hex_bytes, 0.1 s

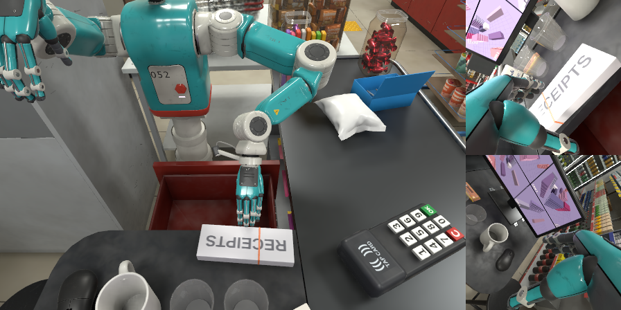R -220 157 290, 0 100 0, -2 0 -100, 63, tips 10 -8 81, 14 69 82, 3 70 83, -8 70 80, -19 69 68. L 2 471 303, -3 99 -13, 8 13 99, 63, tips 10 7 81, 14 -69 82, 2 -69 83, -9 -70 80, -18 -68 68. Camera 1359, -3 72 69, 100 4 0

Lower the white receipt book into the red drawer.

8007FC7FE8008008000008008008008008008008008008008008008008008008007FB7D57EA7C77F0802000800800800800800800800800800800800800800800800
